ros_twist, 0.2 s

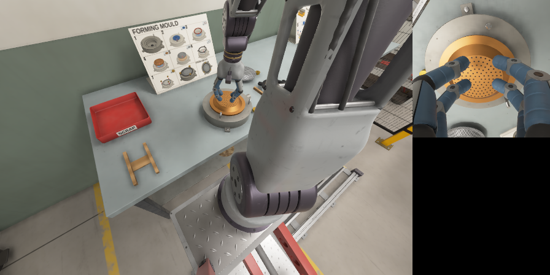R 634 -178 120, 1 0 -100, 68 73 0, 30, tips 18 -23 147, 18 23 147, -18 24 146, -18 -23 146. Base. Camera 283 151 490, 48 -31 -82, -54 -84 0

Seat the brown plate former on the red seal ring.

twist: {linear: {x: -0.013, y: 0.024, z: -0.003}, angular: {x: 0.00, y: 0.01, z: -0.73}}
gripper: {position: 0.030}
thumb: {thumb_x: 0.000, thumb_y: 0.000, thumb_z: 0.000}
index: {index_x: 0.000, index_y: 0.000, index_z: 0.000}
middle: {middle_x: 0.000, middle_y: 0.000, middle_z: 0.000}
ring: {ring_x: 0.000, ring_y: 0.000, ring_z: 0.000}
cmd_vel: {linear: {x: 0.000, y: 0.000}, angular: {z: 0.00}}
